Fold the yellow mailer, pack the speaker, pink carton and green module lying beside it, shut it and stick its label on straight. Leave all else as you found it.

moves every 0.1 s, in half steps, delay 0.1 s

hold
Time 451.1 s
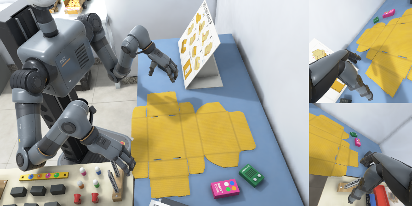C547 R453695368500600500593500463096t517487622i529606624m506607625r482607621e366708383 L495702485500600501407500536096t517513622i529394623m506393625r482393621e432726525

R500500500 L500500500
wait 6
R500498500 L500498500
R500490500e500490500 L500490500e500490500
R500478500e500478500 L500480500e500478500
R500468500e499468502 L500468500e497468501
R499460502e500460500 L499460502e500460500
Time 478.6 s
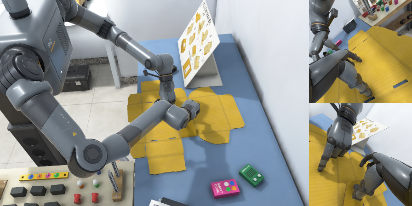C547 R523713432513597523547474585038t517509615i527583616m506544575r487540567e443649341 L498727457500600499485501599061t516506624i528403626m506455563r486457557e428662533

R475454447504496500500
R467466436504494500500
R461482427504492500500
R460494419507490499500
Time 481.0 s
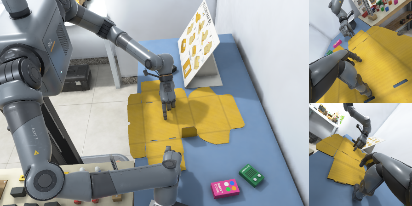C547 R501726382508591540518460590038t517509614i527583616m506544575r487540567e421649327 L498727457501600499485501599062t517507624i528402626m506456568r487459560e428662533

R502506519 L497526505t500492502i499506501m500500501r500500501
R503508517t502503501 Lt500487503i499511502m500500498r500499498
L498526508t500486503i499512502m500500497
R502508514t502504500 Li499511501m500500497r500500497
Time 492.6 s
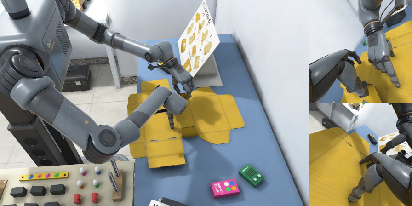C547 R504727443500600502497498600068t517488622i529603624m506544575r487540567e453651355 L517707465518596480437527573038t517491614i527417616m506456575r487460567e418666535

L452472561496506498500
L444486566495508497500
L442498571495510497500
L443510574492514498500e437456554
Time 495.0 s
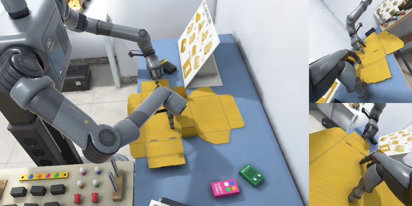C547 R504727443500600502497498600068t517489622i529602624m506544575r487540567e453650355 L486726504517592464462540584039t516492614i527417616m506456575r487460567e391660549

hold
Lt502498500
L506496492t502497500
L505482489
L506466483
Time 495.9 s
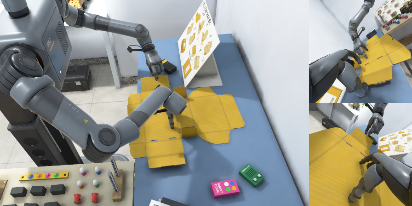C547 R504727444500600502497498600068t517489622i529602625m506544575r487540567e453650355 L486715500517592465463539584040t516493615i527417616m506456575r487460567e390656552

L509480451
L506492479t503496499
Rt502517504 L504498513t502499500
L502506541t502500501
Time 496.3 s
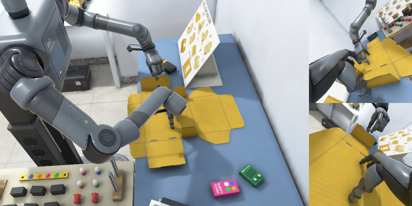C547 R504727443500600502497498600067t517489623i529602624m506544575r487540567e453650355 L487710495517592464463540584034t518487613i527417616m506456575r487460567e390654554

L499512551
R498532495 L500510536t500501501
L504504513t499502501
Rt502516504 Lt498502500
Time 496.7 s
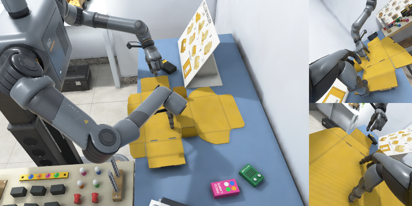C547 R504727443500600502497498600067t517489623i529602625m506544575r487540567e453650355 L486711502517591463463541583035t519488614i527417616m506456575r487460567e388654554

Lt498502500
hold
Rt502515504
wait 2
Rt502514504
hold
L505504498
Rt501514504
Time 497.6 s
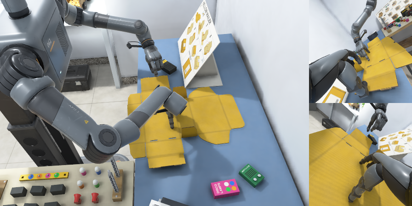C547 R504727444500600502497498600067t517489622i529602625m506544575r487540567e453650355 L486711502517591463463541583037t517490614i527417616m506456575r487460567e388654554

R499532493t501513503 L505492485501496503500
L502470461503490504500
L494466436503484504500e489476517
L489482419504480504500e489482513
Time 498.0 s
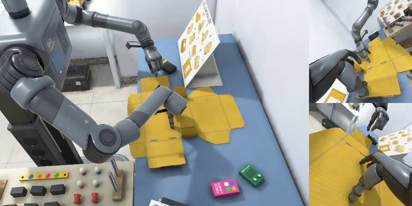C547 R504727444500600502497498600067t517489622i529601625m506544575r487540567e453651355 L486706496518592465458539582037t517490614i527417616m506456575r487460567e387651556

Rt501511503 L487496411504476504500e488506496
Rt501510503 L486500412505474503500e478542469
Rt501509503 L483504413504474502500e459576435
Rt500507502 L475510416502474501500
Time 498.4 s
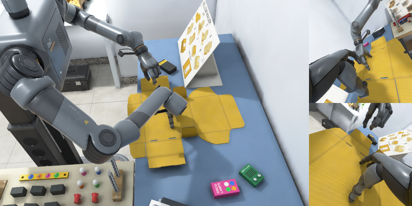C547 R504727444500600503497497600067t517490621i529602625m506544575r487540567e453651355 L482705477521594472443534574037t517490614i527417616m506456575r487460567e382659549

Rt500504501 L463514421501472498500
Rt500501500 L448520438496470494500
R497532492t499499500 L437526452492474489500
Rt499496499 L429536462493478487500
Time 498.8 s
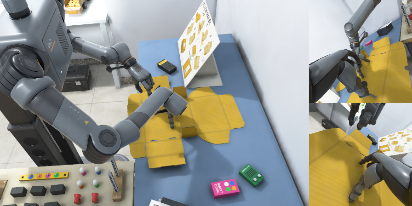C547 R504727444500600503497497600067t517489621i529601625m506544575r487540567e453651355 L472708461528593475430538560037t517490614i527417616m506456575r487460567e360670525

L428546466492482489500
L437558461493488492500
Ri499489502 L451560460496492494500
L477536475
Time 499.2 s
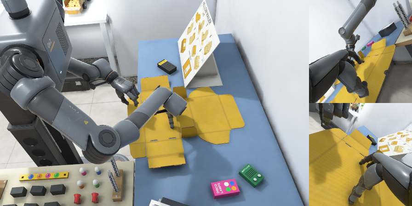C547 R504727444500600504498496600069t516486620i528599625m506544575r487540567e453651355 L456718452539589474427546550037t517490614i527417616m506456575r487460567e342664508

L495512493
L504504502
hold
L506508501
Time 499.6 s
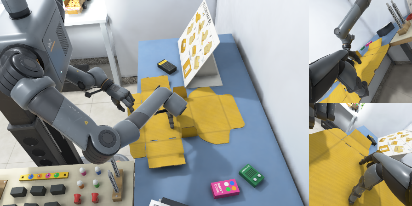C547 R504727444500600504498496600069t516486620i528599625m506544575r487540567e453651355 L454721450540588474427547549037t517490614i527417616m506456575r487460567e341664507

R499532488 L507528499
L509544500
L513542500
L521532502
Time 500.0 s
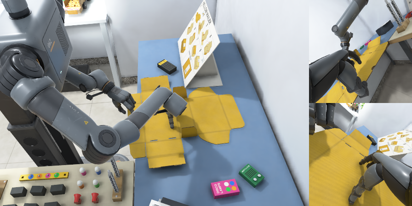C547 R504727444500600504498496600069t516486620i528599625m506544575r487540567e453651355 L454728450539588474427547549037t517490614i527417616m506456575r487460567e344666507

Rt501499500 L529520501
L532502503
L525476504
L521454504
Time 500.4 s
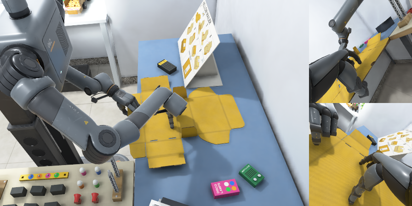C547 R504727444500600504497496600069t516486620i528599625m506544575r487540567e453651355 L460730450539588474426547549038t517491614i527417616m506456575r487460567e348669507

L528442503
L537440503498504499500
L540448500498518499500e552514562
L539462497500532500500t498497499
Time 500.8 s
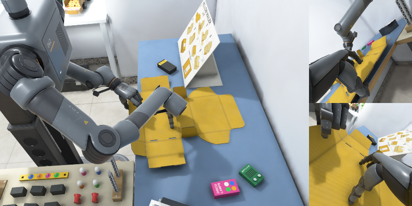C547 R504727444500600504497496600069t517486620i528599625m506544575r487540567e453651355 L464718451539588473428547550040t519493615i527417616m506456575r487460567e353670513

L542470496497538496500t497496499
L545478496494538495500
L547490497495538497500t497495499
L547500499496536498500
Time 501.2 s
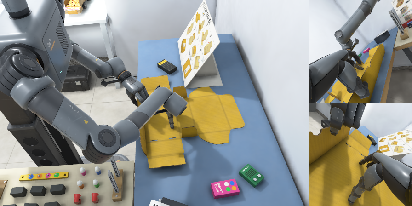C547 R504727444500600504497496600069t517486620i528599625m506544575r487540567e453651355 L472713450532586461445551567039t518492615i527417616m506456575r487460567e380667540

L541508503496530498500t497496499
L530514502498524499500t497497499
L523516498498520499500t497498499
L522516500497518501500
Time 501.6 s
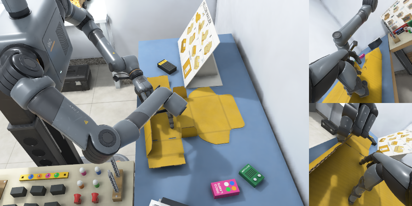C547 R504727444500600504497496600069t517486620i528599625m506544575r487540567e453651355 L478714449525585454460553575036t517489614i527417616m506456575r487460567e407653553

L521520502499518502500
L524524505502518501500t498500500
L521526508502518501500
L519528507500516500500t497502501
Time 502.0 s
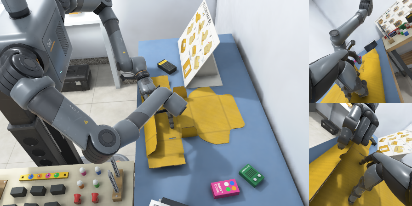C547 R504727444500600504497496600069t517486620i528599625m506544575r487540567e453651355 L481717449520585450469553579035t517488613i527417616m506456575r487460567e428638553

L518532505502512501500t496504502
L513522500504500502500t494506503
L506508492505490503500t493508503
L500498491505484503500t492510503
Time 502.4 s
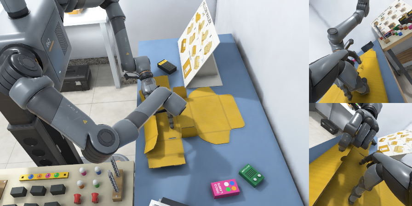C547 R504727444501600504498496600069t516486620i528599625m506544575r487540567e453651355 L482718450516586451473551581031t521484612i527417616m506456575r487460567e435633551

L495492488505486503500t493509502
L494488499506486501500t494508501
L496486504508484502500
R499532488 L496486507509480504500t498504500
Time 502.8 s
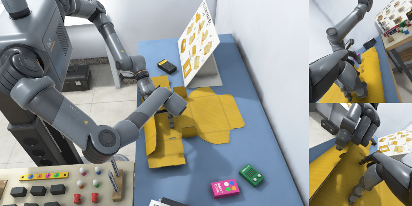C547 R504727444500600504498496600070t516486620i528599625m506544575r487540567e453651355 L480715448518589458463546581039t514492615i527417616m506456575r487460567e412652552

L495484506513476506500t499502500e404566454
L496482504516474508500t500500499
L498480504517472511500t501499500
L499482502517472511500t502498500
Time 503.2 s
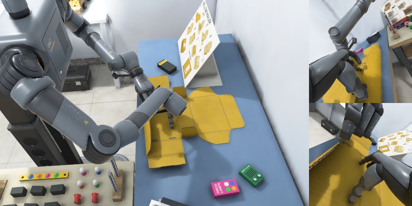C547 R504727444500600504497496600070t517485620i528599625m506544575r487540567e453651355 L477711450520594472445534576042t514495615i527417616m506456575r487460567e389668540

L502482501516474513500t502497500
L504484500514478512500t501497499
R499532488 L504492497508488506500t501497499
hold
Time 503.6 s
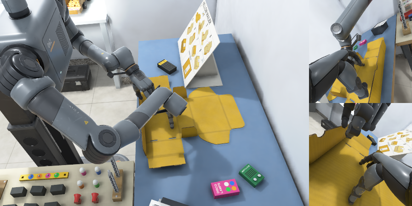C547 R504727444500600504497496600070t517485620i528599625m506544575r487540567e453651355 L476707451516598485429522568039t516492614i527417616m506456575r487460567e386674531

Lt501499500
hold
hold
hold
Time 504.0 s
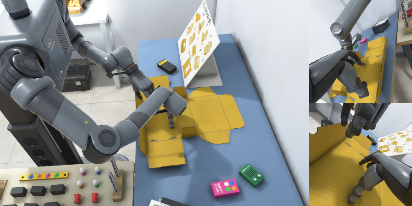C547 R504727444500600504497496600070t517485620i528599625m506544575r487540567e453651355 L476707450516598485429521567038t517491614i527417616m506456575r487460567e386674531

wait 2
R499492488 L501502503501490503500t501496495i500504495
R498454486491504500500 L496502504504482506500t500490493i499509493
R498432486494510499500t500501501 L492498503503480508500t500488494i499511494
R491436482498514499500t500507503i500503499 L489496504502480505500t500495499i500501500
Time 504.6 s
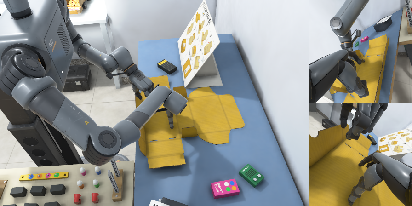C547 R504723443499600501499499600065t517485620i527590627m506544575r487540567e453649352 L476707451514598487424519563031t517486610i527422611m506456575r487460567e383675529

R486454475498520499500t500513503i500501498 L488498505502478505500t501491498i500509497m500500498r500500498
R484470470498528499500t500514501i500497494 L490502506504478506500t500497500i500504500m500501500r500500501
R486480466500532500500t500510500i500494492 L492502507504480506500m500500501r500500501
R485486463502532501500t500508496i500497494 L493502505504480506500t500502500i500502500m500500501r500500501
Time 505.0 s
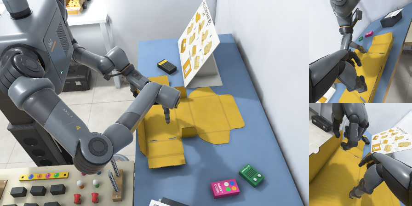C547 R501712437501600500514500599052t517498624i527588625m506544575r487540567e449645343 L474707452511599491414514550016t518476607i526431608m506456574r487460566e378677522

R480488463499534502500t500506494i500498494 L491500504504478506500t500493498i499510496m500500498r500500497
R480488463500534500500t500505493 L489500504504478506500t500501500i500501500m500500499r500500499
R482486464500534500500t500503496i500499500 L491498504502480505500t500501500i500496501r500500501
R483486462500534500500t500506500i500494499m500500499r500500499 L491500504502480505500t500503501m500500501
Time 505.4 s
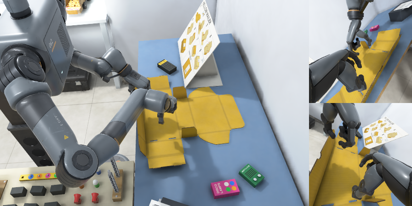C547 R497708428500600500542500591039t517508617i527583616m506544575r487540567e436645332 L471707453507600495406509534012t517475607i526435608m506456574r487460565e373679514

R483488462500534500500t500501498i500500499m500500499r500499500e456496471 L491500504504480506500r500500501
R483490462500534500500i500501499m500499500r500500501e456496476 L493500505504480506500
R483488462500534500500m500500501r500500501e454502479 L491500504503480508500
R481488462500534500500e453504483 L490500506501480507500
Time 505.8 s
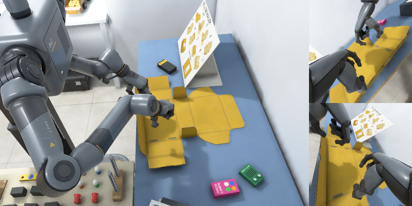C547 R494706420500600500562500578036t518511615i527582615m506544574r487540567e429645327 L469706455504600497402504521016t517476608i526431609m506456575r487460567e371679509

R479490461500532500500 L490500506502480505500
R474494462501532498500 L491500504504480506500
R463504459502530496500 L491500504504480506500e504504487
R452510458504528493500 L491500504504480506500e514504503
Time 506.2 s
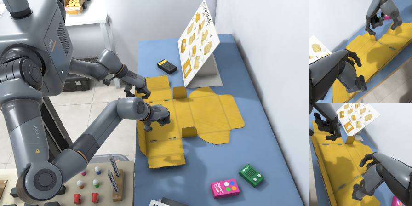C547 R488703410501600501582498558037t517510615i527583616m506544575r487540567e413645322 L467706456499600499400499503016t517476608i526431609m506456575r487460567e370680503

R437520455505526489500 L494500504503488504500e513502506
R432526457505522489500
R453520474504512493500
hold
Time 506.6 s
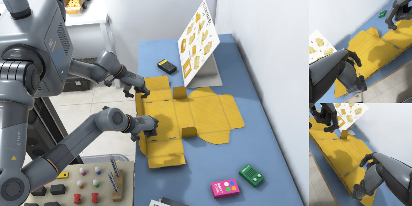C547 R475707401509600504590490542037t517510615i527583616m506544575r487540567e393643320 L466706456497600500400497496016t517476608i526431609m506456575r487460567e371680504

hold
hold
L502500501
hold
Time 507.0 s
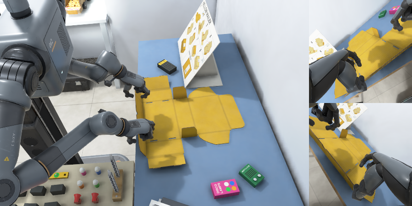C547 R475708401509599505590490542037t517510615i527583616m506544575r487540567e393644320 L466706456496600500400496496016t517476608i526431609m506456575r487460567e371680504

R496498500 L496498498
R494498499500502500500 L496498500
L497498501
hold
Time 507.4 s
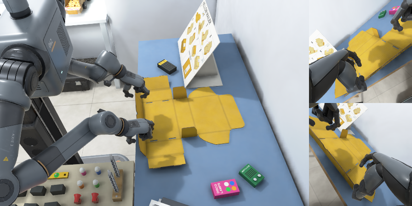C547 R474708401509599505591490541037t517510615i527583616m506544575r487540567e392644320 L465706456497600500400497496016t517476608i526431609m506456575r487460567e371680504

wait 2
Lt500501502i500497504m500500502
Lt499509510i501488513m500497518r500501509
Lt499522515i502474515m500477540r500492534
Lt500530511i502472509m500455543r498467551
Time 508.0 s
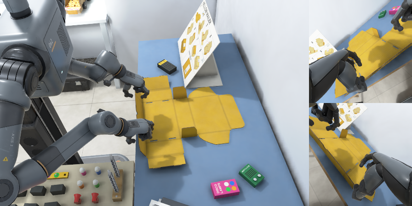C547 R474708401509599504591490541037t517510615i527583616m506544575r487540567e392644320 L465706456497600500400497496027t517482615i527422619m506456587r487461573e371680504

Lt501526503i502479501m500447529r496441542
Lt501515500m500459510r496447519
Li500495499m500478501r497467502
Lt500502500m500491499r499485498
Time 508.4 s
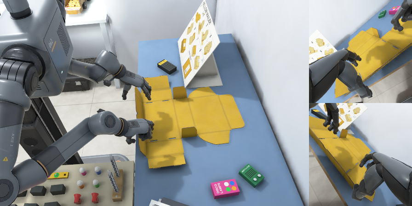C547 R474708401509599504591490541037t517510615i527583616m506544575r487540567e392644320 L465706456497600500400497496096t517512622i529395624m506399625r483404623e371680504

hold
Ri500501501
Rt500497503i500505504m500500506r500500502
Rt499490507i501512508m500507525r500500518
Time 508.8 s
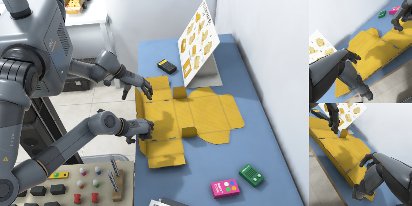C547 R474708401509599504591490541038t517510615i527584616m506544576r487540567e392644320 L465706456497600500400497496096t517513622i529393623m506393625r482394621e371680504

Rt499483507i501517507m500532543r499515542
Rt500482504i501516503m500555540r497547550
Rm500549521r495559533
Rm500532505r496545511
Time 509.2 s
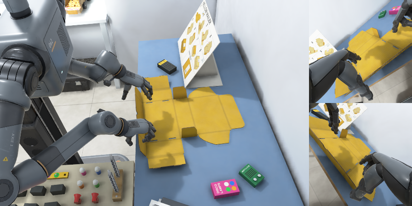C547 R474708401509599504591490541088t517490622i529604624m506585624r485569619e392644320 L465706456497600500400497496096t517513622i529393623m506393625r482394621e371680504

Rt500498500i500501500m500515500r498524499
Rr499512498
Rt500503501i500497501m500495499r500498499 L498502499t500497501i500504501m500504500r500503500
Rt500509502i499492501m500488500r501490499 L496506500499498497500t500491502i499509502m500510500r501509500
